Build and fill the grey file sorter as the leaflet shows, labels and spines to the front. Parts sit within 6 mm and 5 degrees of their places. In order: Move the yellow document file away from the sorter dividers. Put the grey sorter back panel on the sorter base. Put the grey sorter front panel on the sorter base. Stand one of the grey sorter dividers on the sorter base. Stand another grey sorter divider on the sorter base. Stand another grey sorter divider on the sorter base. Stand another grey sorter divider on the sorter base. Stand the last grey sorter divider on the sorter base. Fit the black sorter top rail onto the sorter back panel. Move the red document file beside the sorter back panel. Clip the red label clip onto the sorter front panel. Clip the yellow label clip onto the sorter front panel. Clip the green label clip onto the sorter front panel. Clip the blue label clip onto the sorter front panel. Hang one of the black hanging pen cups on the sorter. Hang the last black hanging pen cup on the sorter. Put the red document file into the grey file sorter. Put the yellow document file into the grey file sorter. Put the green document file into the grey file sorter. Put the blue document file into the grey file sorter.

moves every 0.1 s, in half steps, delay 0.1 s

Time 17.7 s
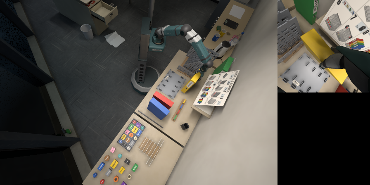C569 R657793422450580534566560455065t520553620i525633609m504633618e606704477

R494434509498502498500
R489424516
R483418525500504500500
R472416542500508500500
R459422558500510500500
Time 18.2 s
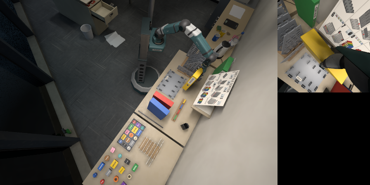C569 R655776426451580534566560454065t520553620i524633609m504633618e601696483

R446436571500512500500
R438456580502516500500
R435476586502518500500
R433492587502518500500
R431504587502518500500
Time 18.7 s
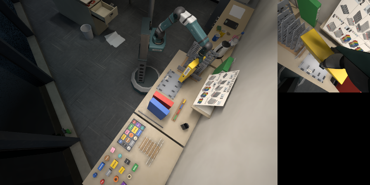C569 R641762445456580540559560446065t520553620i524633609m504633618e586681501

R433512587502518502500
R439516590504518503500
R446520594502514502500
R459522600502508502500
R473522603502500500500
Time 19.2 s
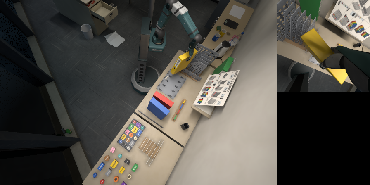C569 R626765467461579548550562439065t520553620i524633609m504633618e569674519

R491522604500490500500
R507524605498482500500
R519528605498474498500
R530534603499468496500
R537544596499466496500
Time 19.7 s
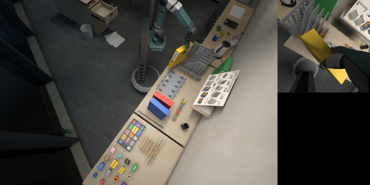C569 R622771495457579544554562443065t520553620i524633609m504633618e558674528

R541552587499468496500
R536558572499474494500
R529558554499480494500
R520550536499486496500
R512544523499492496500
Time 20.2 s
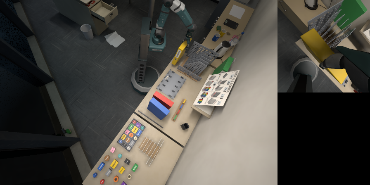C569 R631785517448580530569560460065t520553620i524633609m504633618e567674525

R508538512
R505532507
R503522505500498498500
R502516502
hold
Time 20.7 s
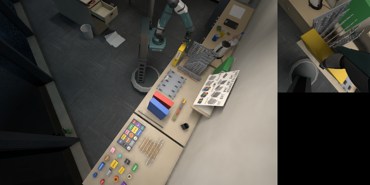C569 R633796522448581527572559464065t520553620i524633609m504632618e576675524

hold
hold
R500500498
R502502498
R502504498
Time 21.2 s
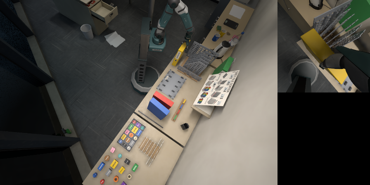C569 R633798522448581527573559464065t520553620i524633609m504633618e577675524

R502506498
R500506498
R500506498
R500506498
R502504498
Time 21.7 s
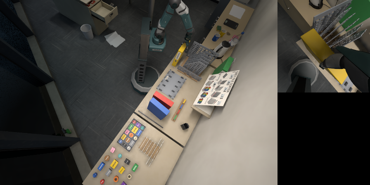C569 R634800522448581527572559464065t520553620i524633609m504633618e579675523

R502502500
R500502500
R500502500
hold
hold
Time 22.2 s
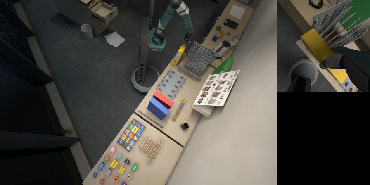C569 R634801521448581527573559464065t520553620i524633609m504633618e581675523

hold
Rt506491504i501504496m500510494
Rt508492503m501511492
Rt507492503m501511492
R498502500t504494502i501503497m500505496
Rt500496501i500501499m500501500
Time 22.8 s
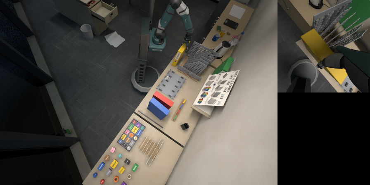C569 R634801521448581527573558464080t527545623i525636605m505644610e581675523

Ri500500501m500498502
Rt500498500m500498502
Rt500499500
Ri500503497
Rt499500500i500504496
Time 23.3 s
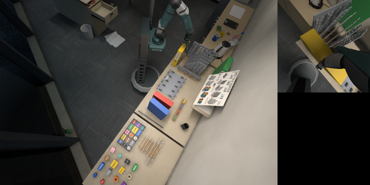C569 R634801521448581527573558464083t527541624i525635606m504643612e581675523

hold
Ri500503496
Rt499500500i500503496
R500490500i501503496
R500478500
R500458500
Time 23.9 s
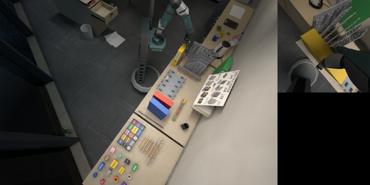C569 R634801521448581527573558464085t526541624i525640602m504643612e580675523

R500442500i500501499
R500434500i499500500
R498432502i500500501
R500432502i500499501
R500432500i500499501
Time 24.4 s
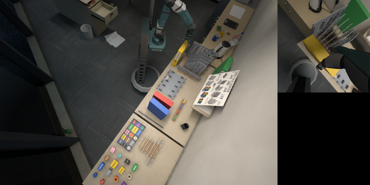C569 R634786522449582527573558464085t526541624i525639602m504643612e567674525

R500442500i500497502
R500458500
R500478500
hold
Ri500500501
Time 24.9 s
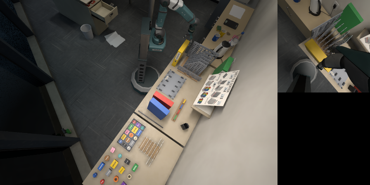C569 R634773522449581527573558464083t526541624i525636605m504643612e559674526

Ri500499501
Ri500499501
Rt508504499i500501499m500501500
Rt529519489i501504496m500503497
Rt539538472i501507493m500507494
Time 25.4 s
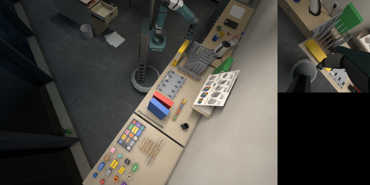C569 R634773522448581527573558464082t527542624i525635605m504643612e560674526

Rt525551459m500509492
Rt506543462i501505495
Rt492527476m500504496
Rt493511490i500501499
Ri499491507m500497502
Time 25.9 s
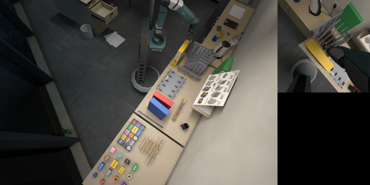C569 R634773522448581527573558464036t562598580i527644597m504653603e560674526

Rt501499501i498469516m500479514
Rt502497502i497449511m500453516
Rt502497502i498452501m500443506
Rt502498501i499467492m500454495
Rt505497500
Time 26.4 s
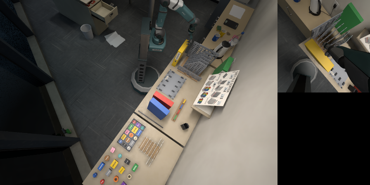C569 R634773522448581527573558464000t560599578i524603613m504620619e560674526

Rt504497501m500491496
hold
R502500498i499494496m500493495
R513498498500496500500m500493495
R521498498500494500500t498501500i499494496m500493496
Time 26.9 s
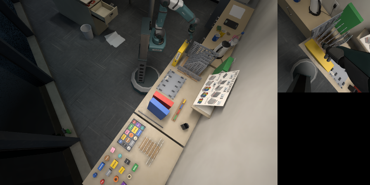C569 R634773522448581527573558464000t564596580i523579604m505583610e560674526

R514500499t496502499i500495497m500494497
Rt501500500i500497500m500496500
Rt501499500
R500500500
hold
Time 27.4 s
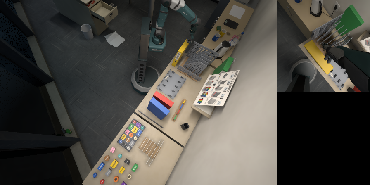C569 R636773521447581525574558466000t564596580i523572600m505575606e562674526

hold
Rt505493503
Rt503493503
Rt503493503
Rt518482505
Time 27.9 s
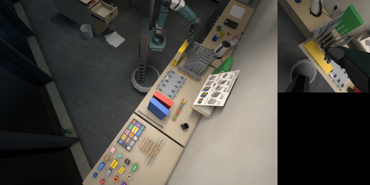C569 R636773521448581525574558466000t566591582i523572601m505574606e563674526

Rt521479505
Rt520478504
Rt516475503
Rt513477502
Rt509477502
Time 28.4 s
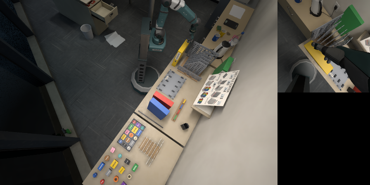C569 R637773521448581525574558466000t590565588i523572601m505574606e563674526

Rt504478505
Rt502477504
Rt502478503
R504500499500498500500t499482504
R525504498500490502500t498483502
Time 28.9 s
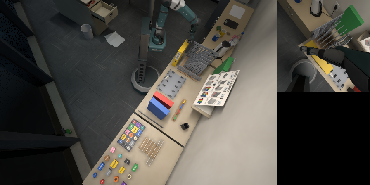C569 R637773521448581525574558466028t599530593i523572601m505574606e563674526

R552510495500480502500t496480503
R580518494500470502500t495482503
R595524493500462502500t496485501
R601528494500456502500t493484503
R601528494500452502500t492487504
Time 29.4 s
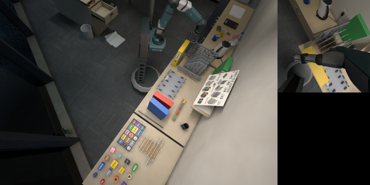C569 R652776519442580513578560482054t593504598i523572601m505574606e581675523

R601528494500446502500
R600528496500444500500t491495505
R600528496500440500500t492497505
R598526496502436500500t489497507
R598526496502434500500t488497507
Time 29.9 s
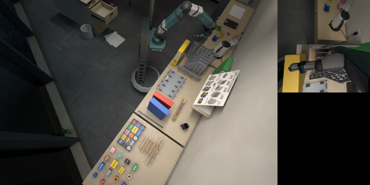C569 R678783517440579484576562522068t581490604i523572601m505574606e609687522

R598524496502432498500t488498507
R597522493501432496500t488499506
R591518492501434496500t488499505
R572516495501450496500t488499505
R549514497501468496500t487499505
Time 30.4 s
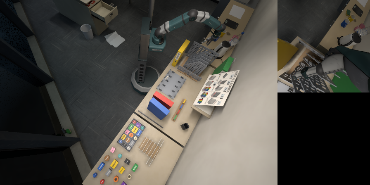C569 R705789514461579453549561562071t563487614i523572601m505574606e629705522

R523506496500484498500t486499504
R507500497t487500504
Rt487500503
Rt485501503
Rt486500502
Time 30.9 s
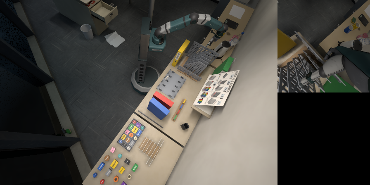C569 R712791513469580448540561569072t543486620i523572601m505574606e634711522

Rt485500501
Rt485501501
Rt486501501
hold
Rt498509502
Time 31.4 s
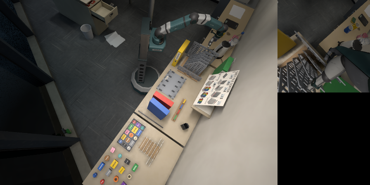C569 R712791513469580448540560569071t520487623i523572601m505574606e634711522

Rt497515502
Rt497529503
Rt496526502
Rt498525500
Rt501524498
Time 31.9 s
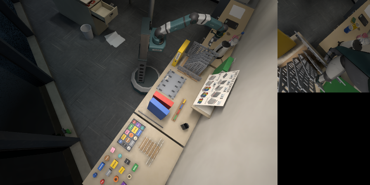C569 R712791513469580448540560569046t513512626i523572601m505574606e634711522

Rt503523497
Rt503518497
hold
hold
R500512500500500498500t501502499
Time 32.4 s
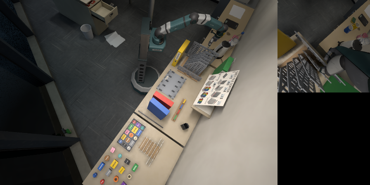C569 R712791513469580448540560569016t516542623i523572601m505574606e634711522

R500524498t500501500
R500532498500498498500
R500534498
R500534500
R500534500
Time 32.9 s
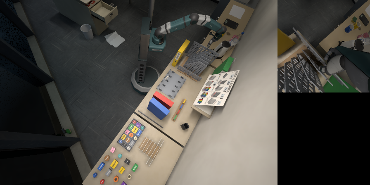C569 R712797513470580448540560569015t516544623i523572601m505574606e634712522

R500534500
R498532498
R498520498500500500500
R498510498
R498504498
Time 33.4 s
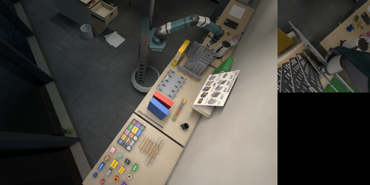C569 R712805513470580448540560569015t516544623i523572601m505574606e636715522

hold
hold
hold
Rt502511495
hold
Rt502511495
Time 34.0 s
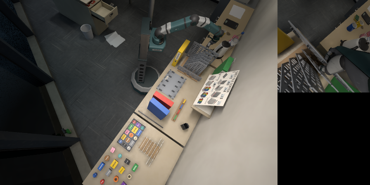C569 R712806512470580448540560569010t517549621i523572601m505574606e636715522

Rt502510494
Rt503510494
Rt502509494
Rt503509493
Rt502509493
Ri500499500
hold
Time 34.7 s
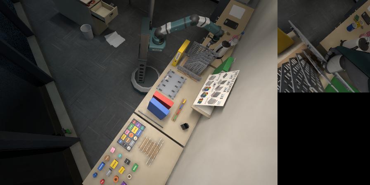C569 R712806512470580448540560569000t520560614i523573600m505575606e636715522

hold
R500496500t502508495
R500490500
R500480500
R498470500
R498458500
R500446502
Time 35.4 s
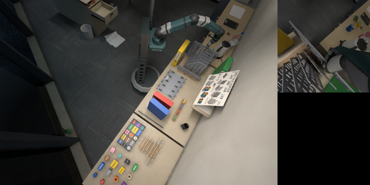C569 R712801512470580448540560569000t520561615i523573601m505576606e635713522

R500430502
R500414500
R496400499500502500500
R496390499
R494386501500502500500
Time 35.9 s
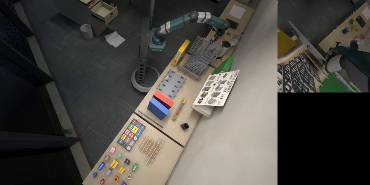C569 R711783512470580448540560569000t520561615i523573601m505576607e631707522

R492388501500502498500
R488388498500504498500
R484388497500504498500
R478390496501506496500
R473392493501508496500
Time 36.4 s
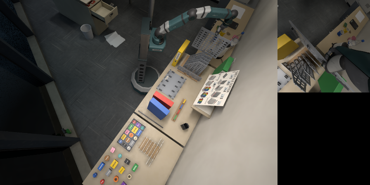C569 R708750512471581449544559568000t520561615i523573601m505576607e626701522

R462396487501512496500
R453402479501516494500
R437418468501522494500
R425436456501528494500
R417468444501534496500
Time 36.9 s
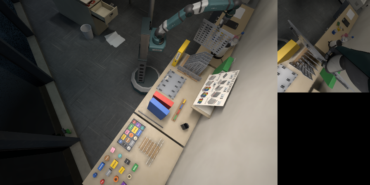C569 R696726507468582453556556561000t520561615i523573601m505576607e615692521

R417496434501536496500
R422520429502538498500
R426534425502538500500
R433544425502538502500
R439548424502536502500
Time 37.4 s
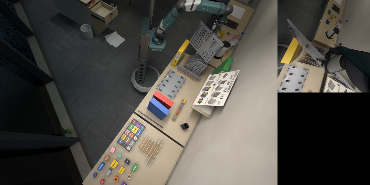C569 R674729489456584467575554538000t520561615i523573601m505576607e594680517

R443552422502536502500
R445556421504536503500
R448560419503536505500
R452562418503534505500
R454562416503534505500
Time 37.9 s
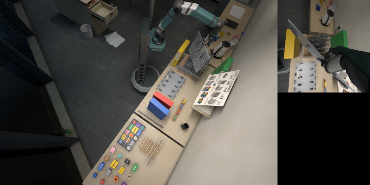C569 R658744469445582487581557513000t520561615i523573601m504576607e587678513

R456564417504534503500
R458566417502534502500
R461566415504532503500
R463566414504532503500
R467568415504530503500
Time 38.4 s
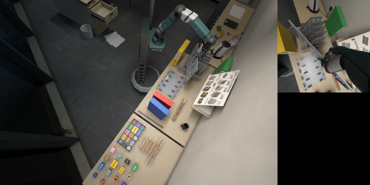C569 R646761448441580508579560489000t520561615i523573601m504575606e589681503

R469570415502528502500
R471572415502528502500
R475574414500526500500
R479576417500524500500
R485574426498522500500
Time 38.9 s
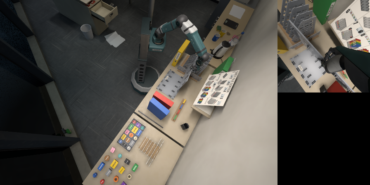C569 R638781426443579525573562470000t520561615i523573601m504575606e594690486

R489570437498518498500
R496556455496512497500
R499542471496506497500
R501526486
R501516494
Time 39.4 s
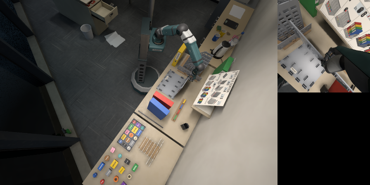C569 R636796414447579531569561460000t520561615i523574601m504575606e597700474

R502508498498500500500
hold
hold
hold
hold
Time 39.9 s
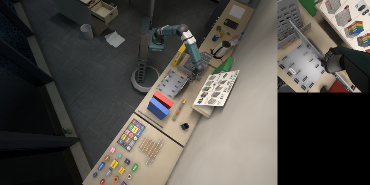C569 R636797413448580531569561460000t520561615i523573601m504575606e597701473

R500500498498500500500
R498502498
R496504497
R497506495498500498500
R499506496
